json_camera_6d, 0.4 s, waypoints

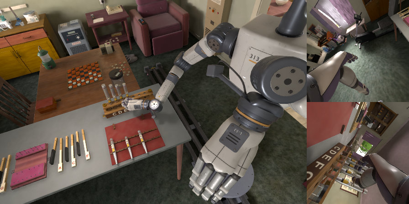R -171 -9 1201, -52 -46 72, -84 43 -33, 25, tips 15 27 124, 24 67 125, 6 67 125, -10 39 65, -21 39 59. L 130 141 397, 10 67 74, 74 -54 40, 96, tips 15 12 123, 21 -106 124, 4 -106 125, -13 -107 122, -28 -104 102. Base. Camera 1816, -10 -67 -74
{"right": {"position": [-0.171, -0.009, 1.201], "rotation": [0.158, 0.774, 0.613, -0.837, 0.435, -0.332], "gripper": 0.025, "thumb": [0.015, 0.027, 0.124], "index": [0.024, 0.067, 0.125], "middle": [0.006, 0.067, 0.125], "ring": [-0.010, 0.039, 0.065], "little": [-0.021, 0.039, 0.059]}, "left": {"position": [0.130, 0.141, 0.397], "rotation": [-0.666, -0.509, 0.545, 0.740, -0.545, 0.395], "gripper": 0.096, "thumb": [0.015, 0.012, 0.123], "index": [0.021, -0.106, 0.124], "middle": [0.004, -0.106, 0.125], "ring": [-0.013, -0.107, 0.122], "little": [-0.028, -0.104, 0.102]}, "base": [0.000, 0.000, 0.000]}

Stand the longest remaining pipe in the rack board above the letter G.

{"right": {"position": [-0.195, 0.079, 1.161], "rotation": [0.275, 0.943, 0.190, -0.870, 0.328, -0.367], "gripper": 0.028, "thumb": [0.015, 0.026, 0.124], "index": [0.024, 0.069, 0.125], "middle": [0.006, 0.068, 0.125], "ring": [-0.010, 0.040, 0.066], "little": [-0.021, 0.039, 0.059]}, "left": {"position": [0.129, 0.141, 0.397], "rotation": [-0.666, -0.510, 0.545, 0.740, -0.544, 0.395], "gripper": 0.096, "thumb": [0.015, 0.012, 0.123], "index": [0.021, -0.106, 0.124], "middle": [0.004, -0.106, 0.125], "ring": [-0.013, -0.107, 0.122], "little": [-0.028, -0.104, 0.102]}, "base": [0.000, 0.000, 0.000]}
